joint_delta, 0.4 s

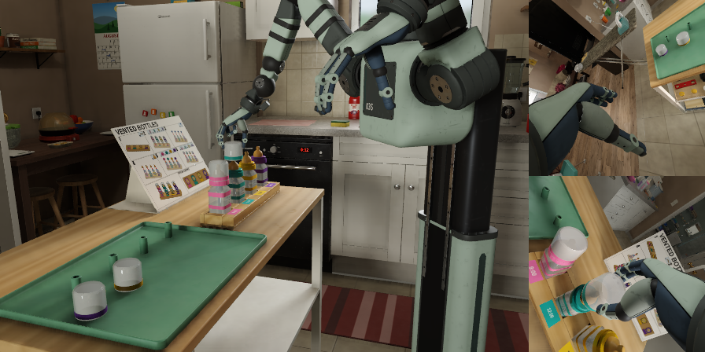R joints 155 21 -43 131 -23 14 -33, 387 -416 214, -1 0 -100, 98 -21 -1, 48, tips 12 10 105, 20 72 105, 5 71 105, -9 36 47. L joints 153 -8 -77 119 -69 -18 -22, 386 408 395, 0 0 -100, -100 0 0, 81, tips 13 10 103, 18 -89 104, 3 -90 105, -11 -90 102. Torso joints 791. Base. Camera 667 977 442, -25 -94 -23, -96 26 -1

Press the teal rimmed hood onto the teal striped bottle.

R448530527495508559512486t503537488i498479497m500481495r500500500 L500501500500500500499500 B500500500
